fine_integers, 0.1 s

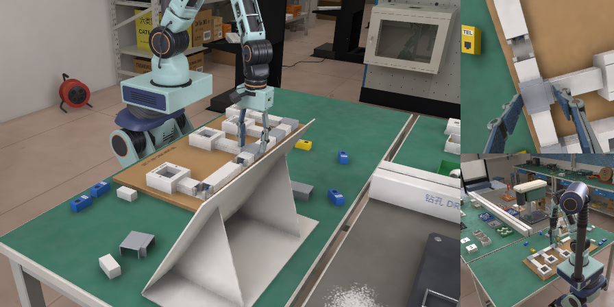R 423 -100 60, -1 0 -100, -100 1 1, 64. Base. Camera 976 -1149 613, -46 77 -45, 85 52 2
42330,-10027,5990,22086,-22259,-75,6448,0,0,0

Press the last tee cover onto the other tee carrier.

42249,-10028,5944,22107,-22267,-36,7062,-12,-17,-1
